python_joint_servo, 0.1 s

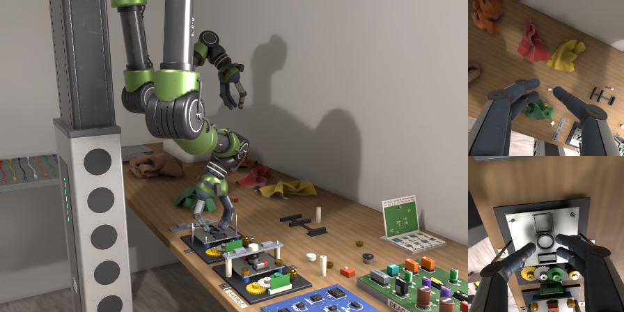R joints -41 -18 93 24 -104 42, 200 -68 848, 4 -2 -100, 100 -1 4, 30, tips 0 -24 145, 12 23 146, -12 23 146. L joints 22 -2 126 45 -106 99, 467 289 1140, 27 5 -96, 29 -96 3, 20, tips 0 20 146, 12 -18 147, -12 -18 147. Torso joints 826. Base. Camera -327 -1188 1330, 46 86 -22, 88 -47 -2
right.servo_j([-0.712, -0.316, 1.622, 0.421, -1.820, 0.728])
right.gripper.move(0.030)
right.move_thumb(0.000, -0.024, 0.145)
right.move_index(0.012, 0.023, 0.146)
right.move_middle(-0.012, 0.023, 0.146)
left.servo_j([0.388, -0.034, 2.203, 0.792, -1.857, 1.733])
left.gripper.move(0.020)
left.move_thumb(0.000, 0.020, 0.146)
left.move_index(0.012, -0.018, 0.147)
left.move_middle(-0.012, -0.018, 0.147)
torso.move(0.826)
base.move(0.000, 0.000, 0.000)

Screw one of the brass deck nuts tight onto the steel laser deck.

right.servo_j([-0.709, -0.323, 1.644, 0.416, -1.835, 0.722])
right.gripper.move(0.031)
right.move_thumb(0.000, -0.024, 0.146)
left.move_thumb(0.000, 0.019, 0.146)
